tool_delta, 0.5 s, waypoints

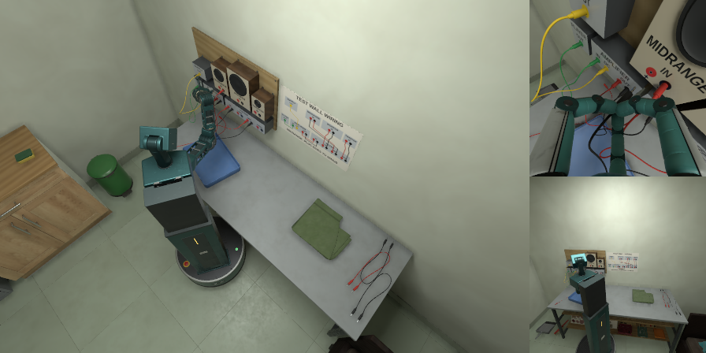R -350 1209 1308, 13 68 72, 93 17 -32, 0, tips 0 -10 137, 5 3 134, -9 5 137. Base. Camera 1620, 0 86 52, 100 0 0

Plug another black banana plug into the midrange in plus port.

R507504505500500500501t500515489i486492488m518489483 B500500500
